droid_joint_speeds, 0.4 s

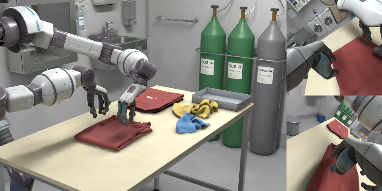R joints 90 16 -84 106 72 -56 -7, 518 253 102, 0 5 -100, -6 100 5, 32, tips 21 32 153, 30 84 155, 6 84 154. L joints 78 55 -58 93 102 -71 -59, 695 262 100, 0 -1 -100, -6 100 -1, 32, tips 21 -32 153, 30 -84 155, 6 -84 154. Torso joints 471. Base. Camera 1805 -1142 764, -56 77 -29, 81 59 0

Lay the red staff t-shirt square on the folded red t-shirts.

[-0.13, 0.44, 0.08, 0.22, 0.14, 0.14, -0.30, 0.73, 0.000, 0.000, 0.000, 0.000, 0.000, 0.000, 0.000, 0.000, 0.000, 0.12, -0.31, -0.15, 0.04, -0.38, -0.05, 0.40, 0.73, 0.000, 0.000, 0.000, 0.000, 0.000, 0.000, 0.000, 0.000, 0.000, 0.000, 0.000, 0.000, 0.000]
